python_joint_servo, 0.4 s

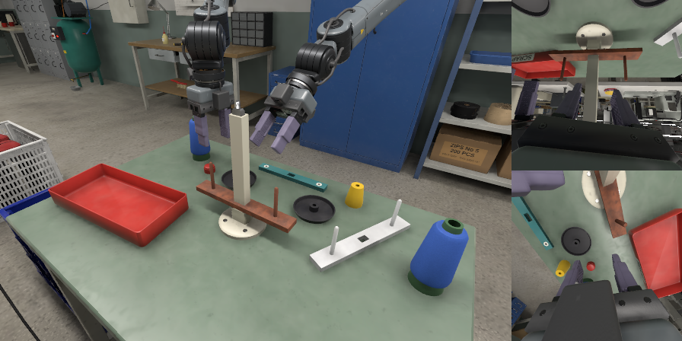R joints -7 3 -28 85 4 -78 -49, 337 -89 899, 0 0 -100, 95 -31 0, 56. L joints -24 4 -27 90 13 -18 -11, 361 61 924, 72 -22 -66, 37 92 10, 54. Torso joints 709. Base. Camera 832 270 1171, -76 -38 -52, -45 90 -1
right.servo_j([-0.118, 0.044, -0.482, 1.492, 0.075, -1.364, -0.847])
right.gripper.move(0.056)
left.servo_j([-0.415, 0.064, -0.480, 1.577, 0.229, -0.314, -0.188])
left.gripper.move(0.054)
torso.move(0.709)
base.move(0.000, 0.000, 0.000)

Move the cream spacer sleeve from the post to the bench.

right.servo_j([-0.029, 0.020, -0.391, 1.401, -0.041, -1.366, -0.949])
left.servo_j([-0.335, -0.100, -0.449, 1.356, 0.324, -0.026, -0.082])
